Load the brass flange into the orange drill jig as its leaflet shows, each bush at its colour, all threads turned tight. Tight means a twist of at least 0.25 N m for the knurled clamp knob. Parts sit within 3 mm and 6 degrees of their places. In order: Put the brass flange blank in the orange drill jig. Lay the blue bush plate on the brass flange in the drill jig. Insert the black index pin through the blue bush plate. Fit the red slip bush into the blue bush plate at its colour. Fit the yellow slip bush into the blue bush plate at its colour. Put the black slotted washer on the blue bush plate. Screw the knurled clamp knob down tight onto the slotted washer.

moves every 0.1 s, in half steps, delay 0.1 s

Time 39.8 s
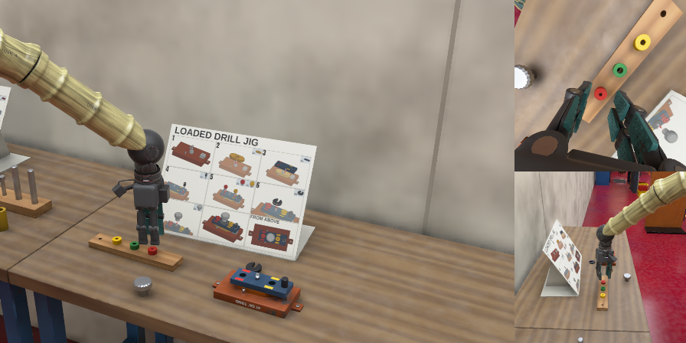C524 R436701593500600500509500600038e356566545

hold
hold
hold
hold
R500500500
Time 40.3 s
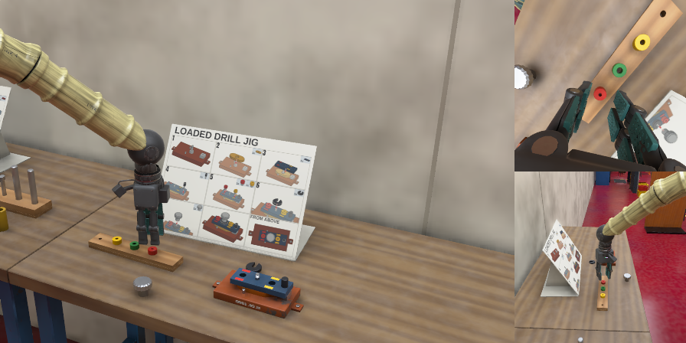C524 R436701593500600500509500600038e356566545

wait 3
R500508500500502500500
R500518500
R500532500
R500540500
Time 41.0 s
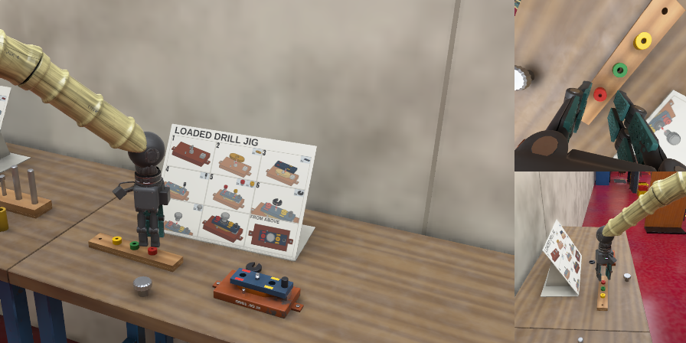C524 R437703593500600500510500600038e357567546

R500534500
R500522500
R498510499
hold
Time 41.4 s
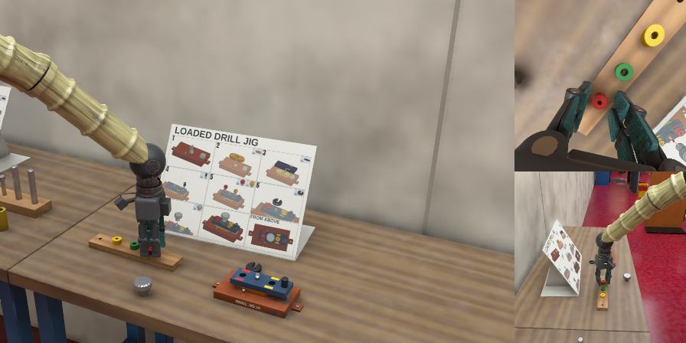C524 R437710593500600500510500600038e360570549

hold
R500500500500500500462
hold
hold
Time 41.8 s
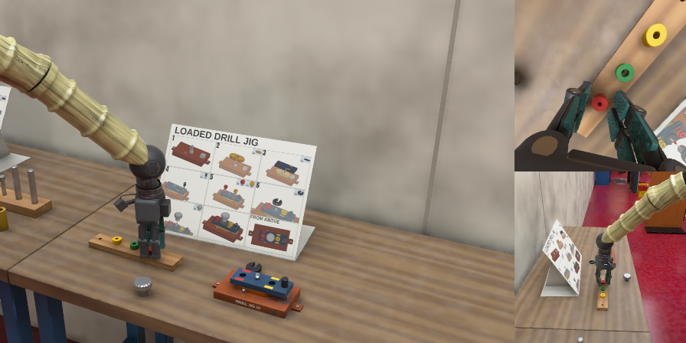C524 R437710593500600500510500600031e360570549

hold
hold
hold
R498488499
R498476499
